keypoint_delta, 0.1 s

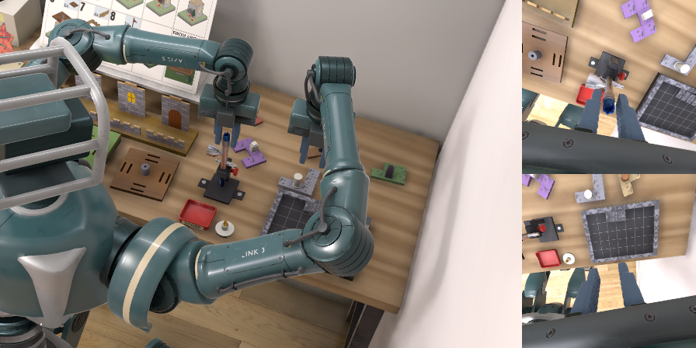R 200 997 900, 0 100 0, 97 0 -22, 26. L 39 1071 1004, 0 100 -1, 98 0 -18, 21. Base. Camera 1234, 8 76 65, 99 -10 0

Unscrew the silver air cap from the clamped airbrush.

R500500500 L500500499492500483507500518 B500500500
